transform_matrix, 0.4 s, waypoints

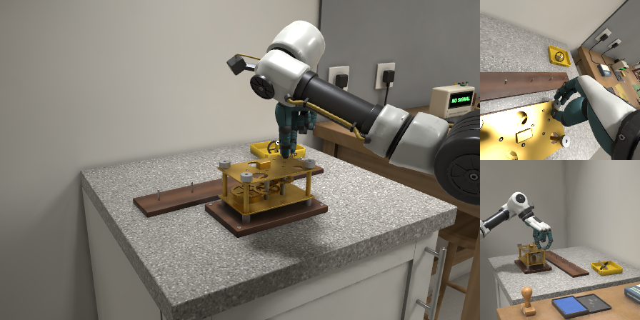R 502 -444 976, -1 1 -100, 32 -95 -1, 18, tips 17 30 125, 25 65 125, 5 62 125, -10 43 56, -22 42 51. Base. Camera 200 306 1227, 45 -83 -32, -88 -48 0
matrix: 0.946 0.323 -0.009 0.502 0.323 -0.946 0.010 -0.444 -0.005 -0.012 -1.000 0.976; gripper: 0.018; thumb: 0.017 0.030 0.125; index: 0.025 0.065 0.125; middle: 0.005 0.062 0.125; ring: -0.010 0.043 0.056; little: -0.022 0.042 0.051
base: 0.000 0.000 0.000

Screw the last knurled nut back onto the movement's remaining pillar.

matrix: 0.236 0.972 -0.008 0.503 0.972 -0.236 -0.001 -0.445 -0.003 -0.007 -1.000 0.976; gripper: 0.021; thumb: 0.015 0.028 0.125; index: 0.024 0.065 0.125; middle: 0.006 0.065 0.125; ring: -0.010 0.040 0.061; little: -0.022 0.041 0.054
base: 0.000 0.000 0.001
